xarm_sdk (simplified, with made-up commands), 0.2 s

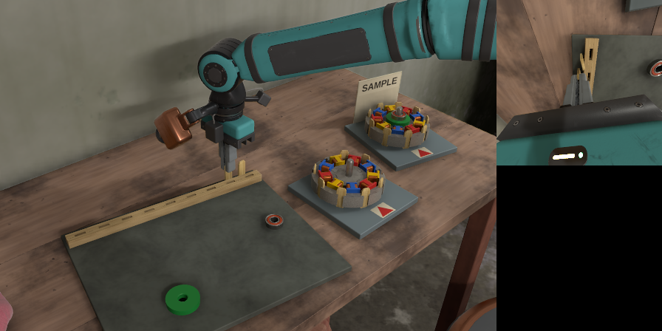R 645 -475 59, 0 0 -100, -49 87 0, 3. Camera 855 439 710, -22 -79 -57, -96 27 0
arm.set_servo_cartesian([645.5, -475.4, 58.8, 179.9, 0.0, -150.9])
arm.set_gripper_position(25)

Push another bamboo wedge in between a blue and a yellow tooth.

arm.set_servo_cartesian([645.4, -475.7, 59.3, 180.0, 0.0, -151.0])
arm.set_gripper_position(0)
